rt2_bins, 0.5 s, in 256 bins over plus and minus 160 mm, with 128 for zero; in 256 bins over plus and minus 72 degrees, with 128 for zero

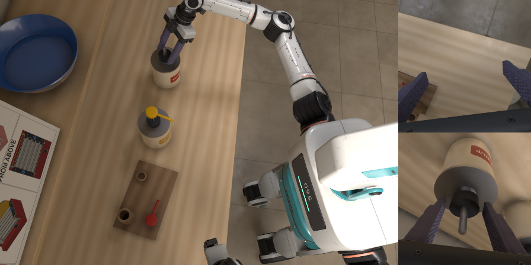R 445 -623 173, 42 15 -90, -34 94 0, 63. L 431 152 288, 0 0 -100, -8 100 0, 128. Base. Camera 510 95 1217, -11 -34 -93, -98 20 5

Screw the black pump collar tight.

0 130 129 126 116 158 126 129 128 128 128 128 128 128 0 128 128 128
